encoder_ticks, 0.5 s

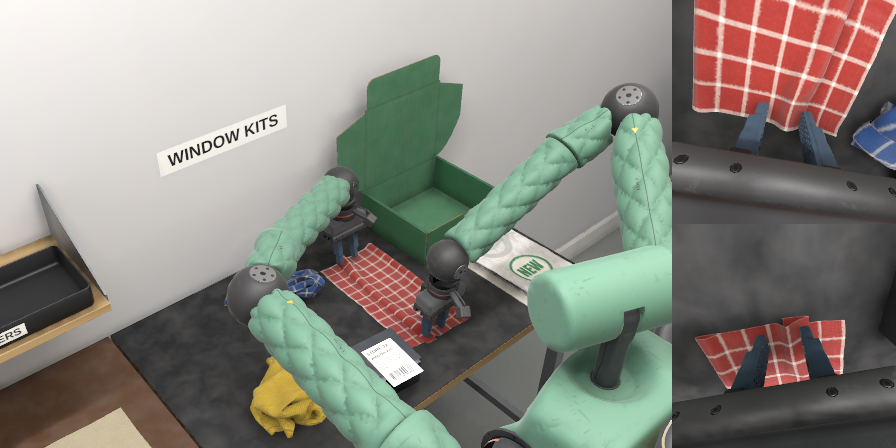R joints -53 138 49 137 92 -60 86, 543 -150 27, 11 1 -99, -1 100 1, 36. L joints 97 5 -102 67 106 -85 61, 868 -163 25, -12 0 -99, -1 100 1, 36. Torso joints 491. Base. Camera -289 776 1223, 63 -50 -59, -62 -78 -2
1445,3622,2603,3610,3089,1362,3032,36,3153,2106,887,2815,3258,1075,2743,36,491,0,0,2048

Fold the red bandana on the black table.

1440,3626,2599,3613,3078,1367,3042,36,3150,2107,886,2817,3255,1078,2743,36,491,0,0,2048
